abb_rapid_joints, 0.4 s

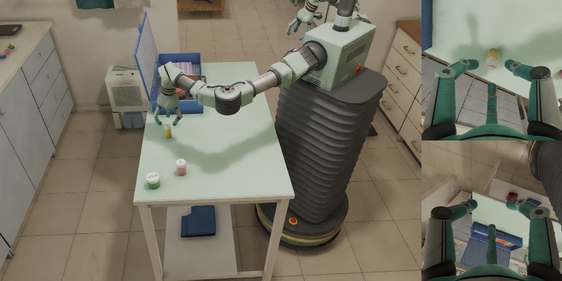R joints 83 57 -54 142 137 -127 2, 379 -223 1080, 34 13 -93, -56 82 -9, 60, tips 0 -38 147, 33 19 147, -33 19 147. L joints 34 83 -31 82 113 -104 48, 396 645 940, 10 7 -99, -94 -33 -12, 54, tips 0 35 147, 30 -17 147, -31 -17 147. Torso joints 378. Base. Camera -601 1302 1855, 55 -51 -66, -68 -73 -1
T_ROB_R: MoveAbsJ [82.8,57.0,-54.3,142.4,136.9,-126.9,2.4], vmax, fine, tool0;
T_ROB_R: g_MoveTo 59.7;
T_ROB_R: Set_thumb [0.0,-37.8,146.8];
T_ROB_R: Set_index [32.8,19.0,146.5];
T_ROB_R: Set_middle [-32.7,19.0,146.6];
T_ROB_L: MoveAbsJ [34.4,83.3,-31.4,82.2,113.2,-104.0,48.2], vmax, fine, tool0;
T_ROB_L: g_MoveTo 54.1;
T_ROB_L: Set_thumb [0.0,35.0,146.8];
T_ROB_L: Set_index [30.5,-17.2,146.7];
T_ROB_L: Set_middle [-30.7,-17.2,146.6];
Set_torso [377.6];
Set_base [0.0,0.0,0.0];

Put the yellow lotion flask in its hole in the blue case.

T_ROB_R: g_MoveTo 59.8;
T_ROB_R: Set_thumb [0.0,-37.9,146.8];
T_ROB_R: Set_index [32.9,19.0,146.5];
T_ROB_R: Set_middle [-32.9,19.0,146.5];
T_ROB_L: MoveAbsJ [33.9,82.5,-31.6,81.7,112.1,-103.0,47.7], vmax, fine, tool0;
T_ROB_L: g_MoveTo 45.9;
T_ROB_L: Set_thumb [0.0,32.0,145.8];
T_ROB_L: Set_index [26.5,-15.2,145.7];
T_ROB_L: Set_middle [-26.7,-15.2,145.6];
Set_base [0.0,0.1,0.0];
